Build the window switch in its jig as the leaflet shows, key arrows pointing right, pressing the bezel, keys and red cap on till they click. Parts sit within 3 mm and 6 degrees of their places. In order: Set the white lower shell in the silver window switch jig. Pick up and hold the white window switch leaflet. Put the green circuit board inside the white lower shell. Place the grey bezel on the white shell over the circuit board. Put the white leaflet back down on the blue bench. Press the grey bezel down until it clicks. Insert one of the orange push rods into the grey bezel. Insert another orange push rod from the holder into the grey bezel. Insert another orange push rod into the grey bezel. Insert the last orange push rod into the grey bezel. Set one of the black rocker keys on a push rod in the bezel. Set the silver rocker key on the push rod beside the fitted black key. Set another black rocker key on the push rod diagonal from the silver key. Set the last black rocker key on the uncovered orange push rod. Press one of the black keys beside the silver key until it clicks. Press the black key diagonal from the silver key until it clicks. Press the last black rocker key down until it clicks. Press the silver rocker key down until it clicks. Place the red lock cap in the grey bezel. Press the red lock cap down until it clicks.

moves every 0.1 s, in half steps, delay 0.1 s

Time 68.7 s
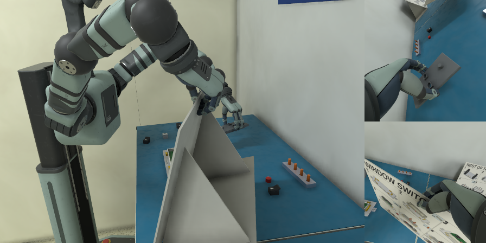C520 R506540391484582556596526489000t513532604i518542605m504542605r489541602e440514414 L541604521501600500448500586051t512493605i520429605m505429605r492464547e481524584

L463500483500538502500
L463498481500536502500
L461498481498536500500
L461498481498538500500
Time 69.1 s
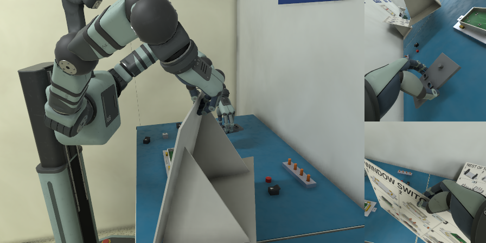C520 R506540391484582555596526489000t513532604i518542605m504542605r489541602e440515414 L535604517500600501471499596051t512493605i520429605m505429605r492464547e481525583

L459498481500538500500
L459498479500538500500
L459498479500538500500
L459500481500538500500
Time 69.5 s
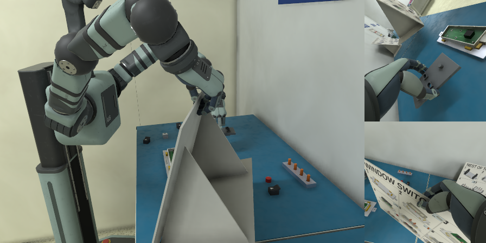C520 R506540391484582555596526489000t513532604i518542605m504542605r489541602e440515414 L525604511500600500504500600051t512493605i520429605m505429605r492464547e482524579

L459500479498538500500
Rm500495498r501497499 L459498479498536500500
L459498479500536500500
L459498481500538500500
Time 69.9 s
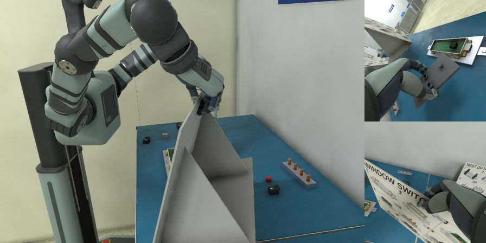C520 R506540391484582555596526489000t513532604i518542605m503542605r490541602e440515414 L517604506500600500532500595051t512493605i520429605m505429605r492464547e482523574

L461498481500538500500
L461500479500536500500
L459500479500536502500
L459498479498538502500
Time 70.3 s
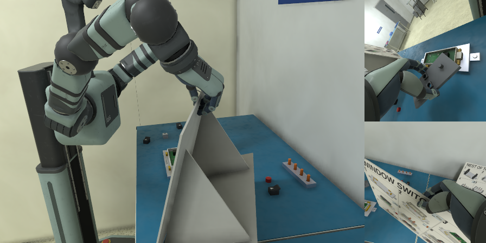C520 R506540391484582555596526489000t512532604i518542605m503542606r490541603e440515414 L509604502501600500554499584051t512493605i520429605m505429605r492464547e482523569

L459498481498538500500
L459500481500538500500
L459498479500538500500
L459498479500538500500
